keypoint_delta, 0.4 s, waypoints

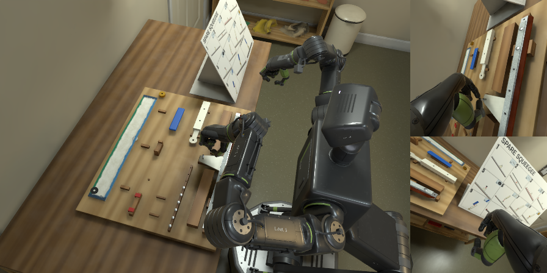R 290 856 924, 0 100 -1, -89 0 46, 7, tips 17 31 106, 18 63 108, 6 43 74, -10 40 66, -22 39 60. L 47 870 605, -29 93 -24, 62 -1 -78, 0, tips 17 -35 107, 19 -54 108, 6 -44 66, -10 -41 59, -21 -40 54. Base. Camera 945, 3 79 61, 100 -4 0

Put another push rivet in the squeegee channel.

R500500500504500497496500501t500499501i500500501m500500500r500500500l500500499 L557500562499501502493499510t500497498i500503498m500500500r500500500l500500500 B500500500
